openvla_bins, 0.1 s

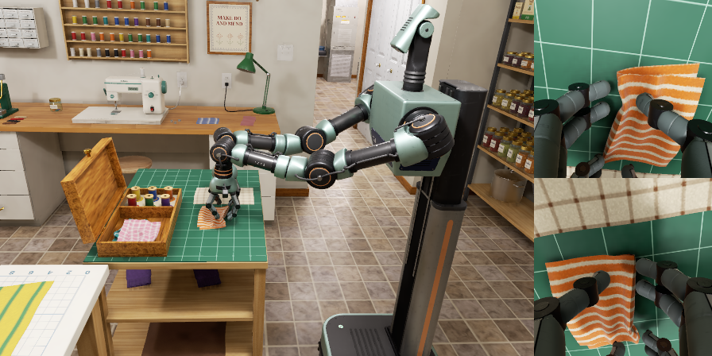R -153 83 1524, -3 93 37, 100 4 -3, 24, tips 0 -21 146, 12 20 147, -12 20 146. L -148 126 1428, -4 91 41, -99 2 -13, 24, tips 0 21 145, 12 -20 146, -12 -20 147. Base. Camera 1582, 3 -92 -40

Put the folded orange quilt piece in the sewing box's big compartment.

129 128 128 128 128 128 59 128 125 128 128 131 128 128 131 128 128 128 128 128 128 128 60 128 131 128 128 124 129 128 125 128 128 128 128
